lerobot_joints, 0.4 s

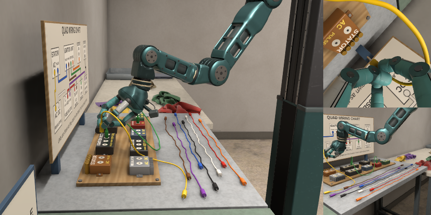R joints -24 32 78 1 -99 0, 628 252 1032, 70 33 -63, 58 24 77, 10, tips 0 14 134, 9 5 148, -13 8 152. Torso joints 811. Base. Camera 551 1150 1310, -10 -97 -24, -100 9 3
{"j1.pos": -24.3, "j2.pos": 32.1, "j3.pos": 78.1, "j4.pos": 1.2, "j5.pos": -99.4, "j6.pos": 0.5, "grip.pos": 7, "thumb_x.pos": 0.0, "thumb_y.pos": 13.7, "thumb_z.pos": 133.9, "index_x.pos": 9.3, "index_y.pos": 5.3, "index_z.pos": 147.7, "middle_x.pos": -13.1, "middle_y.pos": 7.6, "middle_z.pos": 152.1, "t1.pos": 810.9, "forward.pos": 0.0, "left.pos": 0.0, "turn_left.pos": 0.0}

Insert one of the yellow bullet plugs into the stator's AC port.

{"j1.pos": -23.9, "j2.pos": 35.9, "j3.pos": 60.1, "j4.pos": 3.8, "j5.pos": -90.0, "j6.pos": -0.2, "grip.pos": 0, "thumb_x.pos": 0.0, "thumb_y.pos": 13.6, "thumb_z.pos": 133.4, "index_x.pos": -9.5, "index_y.pos": -5.5, "index_z.pos": 133.2, "middle_x.pos": 5.3, "middle_y.pos": -2.6, "middle_z.pos": 140.2, "t1.pos": 811.0, "forward.pos": 0.0, "left.pos": 0.0, "turn_left.pos": 0.0}
